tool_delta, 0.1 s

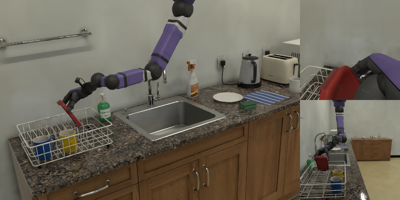R -472 580 1601, -59 74 -33, -52 -2 86, 92, tips 14 -8 122, 22 100 120, 4 98 123, -13 92 119, -28 92 103. Base. Camera 786, -2 34 94, 100 6 0

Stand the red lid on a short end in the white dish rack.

R493499495499508499485t503548497i499473503m499481499r500500500l500500500
